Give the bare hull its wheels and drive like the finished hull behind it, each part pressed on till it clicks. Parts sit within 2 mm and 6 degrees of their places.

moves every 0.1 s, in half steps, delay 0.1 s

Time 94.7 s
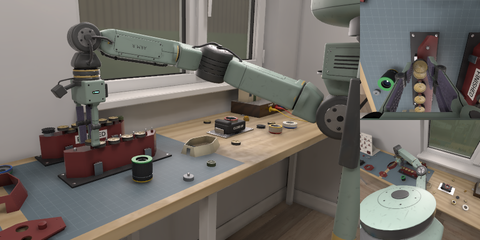C514 R443554433500600500432500574030e524511469

hold
R501494498500500500515
hold
R500498500
R499502502
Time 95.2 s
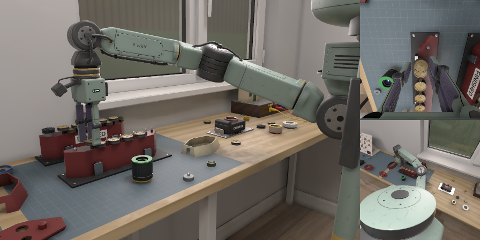C514 R443553433500600500432500574043e524510469

hold
hold
R506490499
R514474499
R537466496500500500495
R568474493
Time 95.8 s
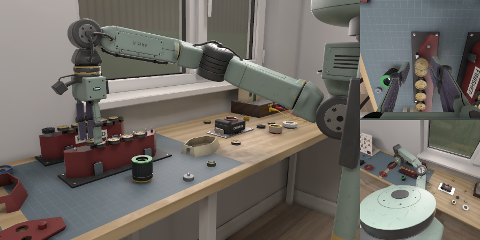C514 R445550433500600500433500574046e526508471

R593486490
R603496491
R607498489
R607500489e551492557
R607500489e544508554
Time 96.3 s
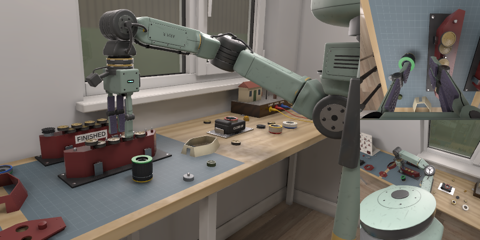C514 R467548431499600500432499574041e537503485

R606500490e541508548
R606504490
R607510489
R594532489
R573560492
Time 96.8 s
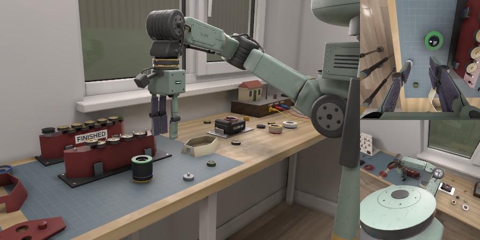C514 R494549428499600500432499574041e550503498

R545578495
R521582496
R506568499
R500550500
R500530500
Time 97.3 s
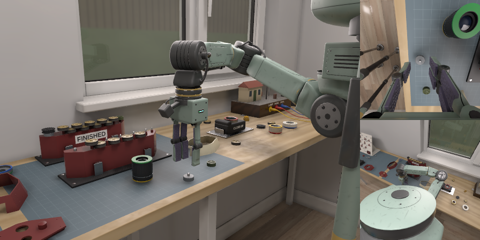C514 R505566427500600500432500574041e553509503

R500514500
hold
hold
R502510501
R502520501
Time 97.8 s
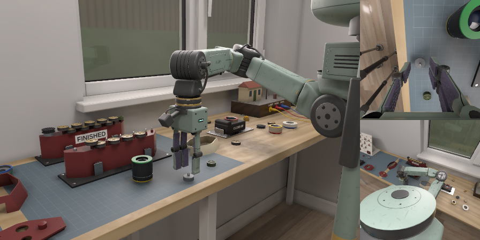C514 R505570427500600500432500574041e552511504

R500530503
R499530502500500500460
R500522500
R500510500
hold
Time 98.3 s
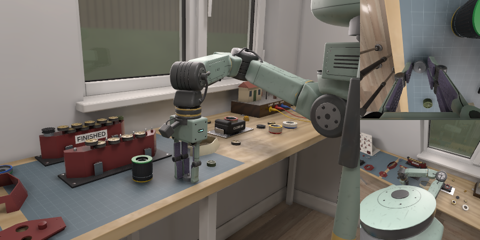C514 R505577427500600500432500574029e552513504

hold
R500488500
R500470500
R500446500
R500428500
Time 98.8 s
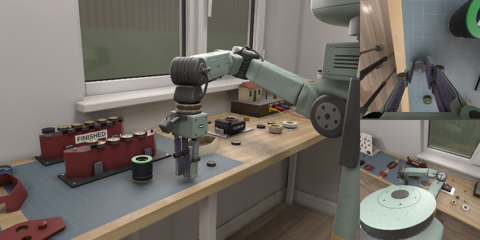C514 R505573427500600500432500574026e552512504

R497412500
R489404501
R463416501
R432434501
R408462502
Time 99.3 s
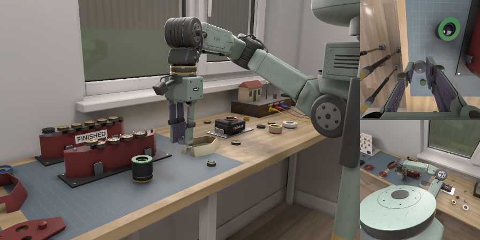C514 R500551427500600500433500574026e554503501

R397484504
R392498503
R392502503
R394504504
R391504504
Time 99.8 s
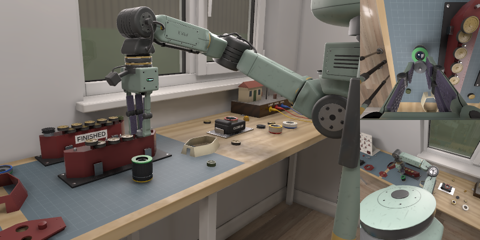C514 R473547428501600500432501574026e540503489

R392504503
R392502503
R397504504
R404506504
R418510503
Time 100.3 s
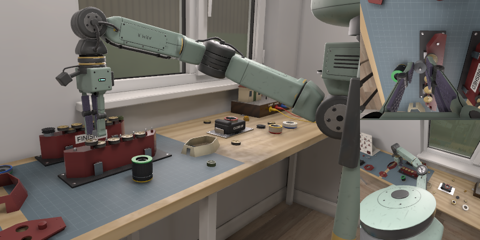C514 R446547429501600499433501574026e526507470

R432512501
R453518501
R472522503
R485518503
R493510502
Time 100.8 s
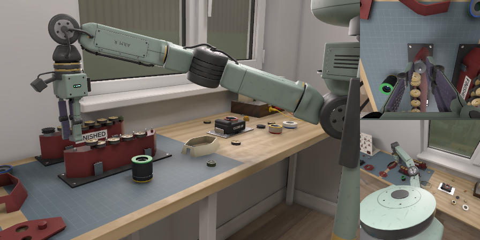C514 R433551430500600500432500574026e518512452

hold
R500502500
hold
hold
R501508498
R501516498
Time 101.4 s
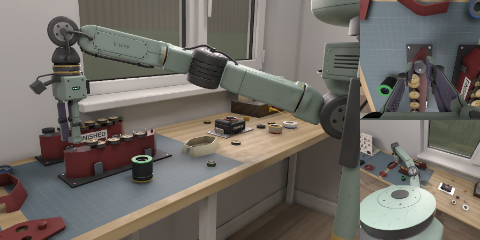C514 R433552430500600500432500574026e518512452

R500520500
R500518500
R500514500
R500508500
R500506500
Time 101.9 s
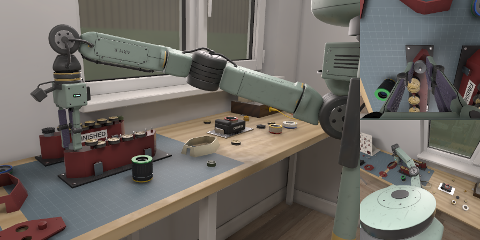C514 R433556429500600500432500574026e518514454

R500508500
R500514500
R500522500
R500526500
R500534500
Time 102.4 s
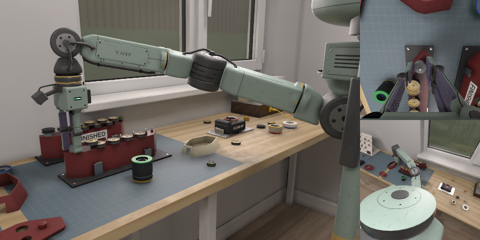C514 R433558429499600500433499574026e518515456

R500534500
hold
hold
R500520500
R500508500
R500502500
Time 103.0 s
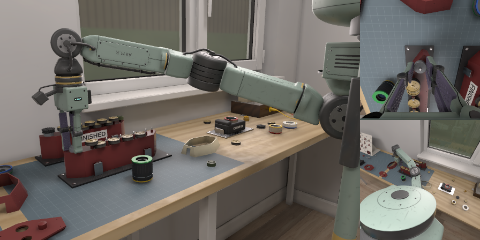C514 R433558430499600500433500574026e518515456

R500496500
hold
hold
R500496500500500500515
hold
hold
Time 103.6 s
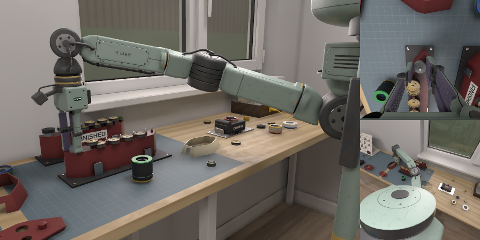C514 R433558430500600500433500574027e518515456

hold
hold
hold
R500496500
R500478500
R503456505500500500505
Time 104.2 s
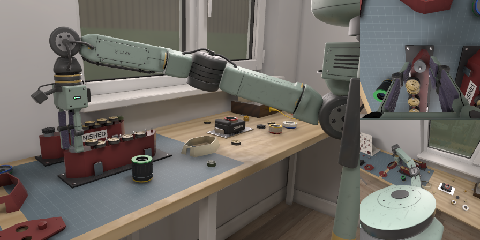C514 R433557430500600500433500574041e518515455

R516452534
R531464566
R541482592
R544494595
R545500596
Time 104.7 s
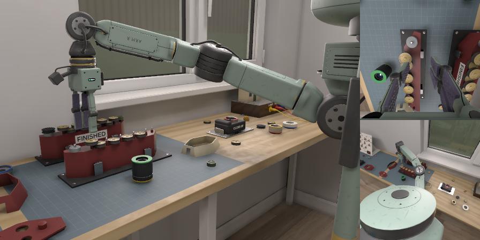C514 R440548444499600500433499574046e523510466

R546500599
R547500600
R547500598
R545500596
R545500596
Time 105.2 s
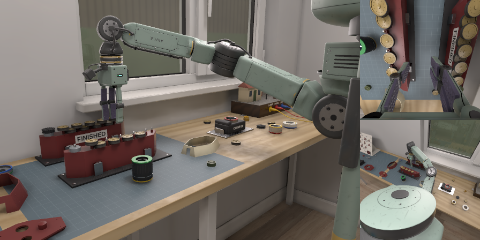C514 R452548470499600500432500574046e537508488

R545500596
R547500598
R546500599
R546502599
R544510595
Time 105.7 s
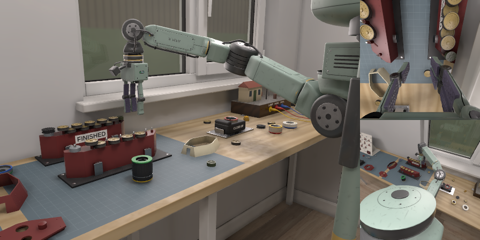C514 R465548498499600500433500574046e553509503

R543522589
R534550572
R523576547501500498500
R510586523
R502580507
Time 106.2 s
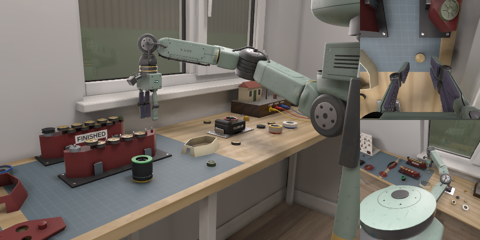C514 R473562514500600500432500574046e562516511

R502562501
R500540500
R500522500
R500508500
hold
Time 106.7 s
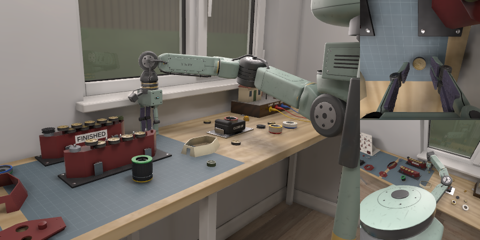C514 R473572514500600500433500574046e563520513

hold
hold
R503508500
R503516500
R503524500
R500524500500500500460
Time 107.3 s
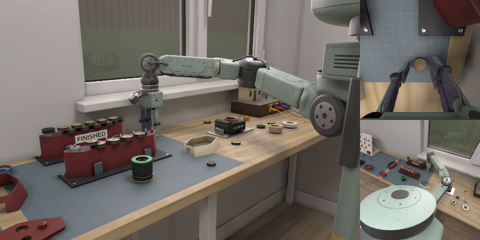C514 R473574514500600500433500574046e563521513

R500516500500500500460
R500508500500500500460
R500504500500500500460
R500504500500500500463
hold
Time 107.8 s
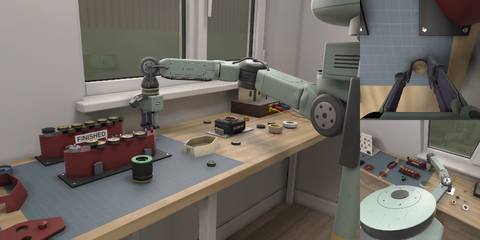C514 R474577514500600500432500574031e564523514

hold
hold
hold
R500488500
R500470500
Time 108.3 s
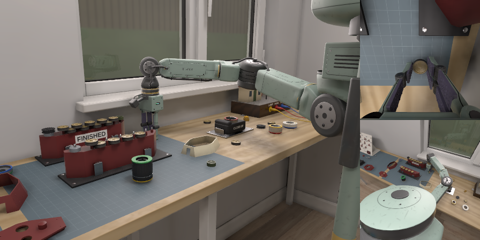C514 R474577514500600500432500574031e564523514

R500444500
R500426500
R498406496
R496400486
R486410457
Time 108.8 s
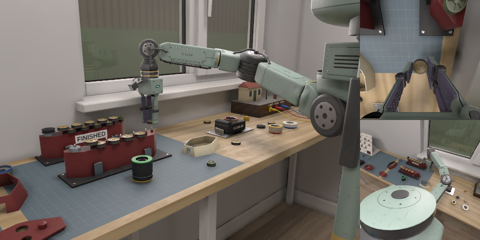C514 R473559514500600500433500574031e563515511

R477436427
R470468404
R469488395
R468498394
R465500391
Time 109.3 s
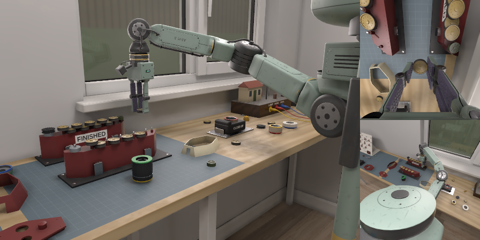C514 R467547492500600501433500574031e555508504

R466502393
R467500391
R466500395
R466500393
R470502401
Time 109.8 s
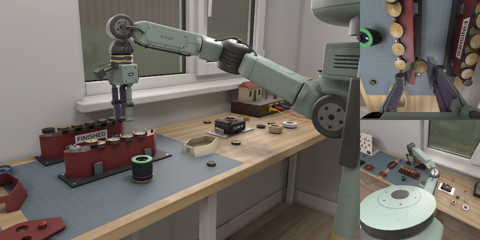C514 R458547464501600501432500574031e542506493

R472502408
R475506420
R477510433
R485516455
R493518474
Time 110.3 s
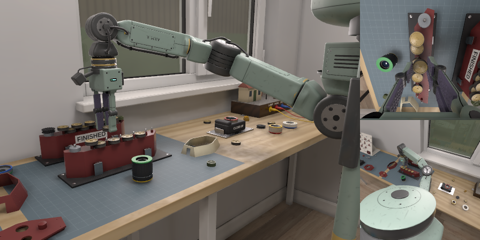C514 R451549442500600501433500574031e531507479

R497514487
R499510494
hold
hold
hold
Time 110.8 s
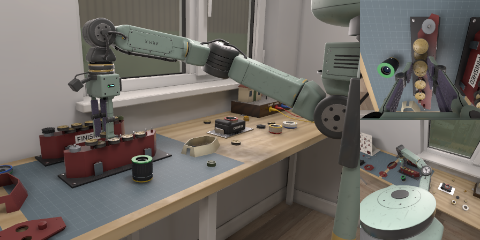C514 R451552440500600500433500574031e530508479

R499502502
R499504502
R499506502
R500506500
R500508500
R500508500
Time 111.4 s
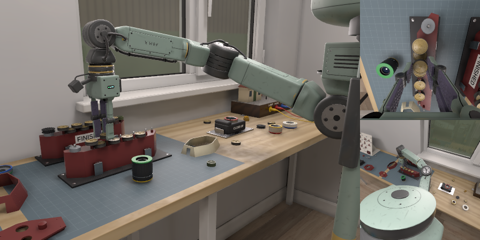C514 R450553440500600500432500574031e530509479

R500514500
R500522500
R500526500
R500534500
R500536500
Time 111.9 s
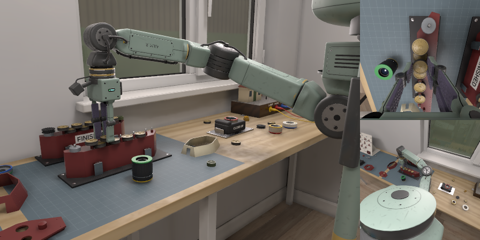C514 R451554440499600500433499574031e530509480

hold
hold
R499520502
R499508502
R500500500
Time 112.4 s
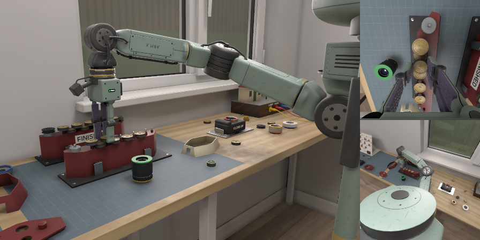C514 R451554440500600500433500574031e530510480

R500496500
hold
R500494500
hold
hold
R500494500500500500515
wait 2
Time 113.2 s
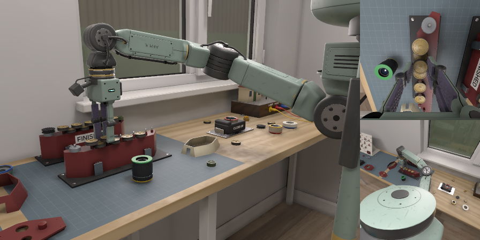C514 R451554440500600500433500574031e530509480

hold
hold
R500502500
R505492504
R514474509
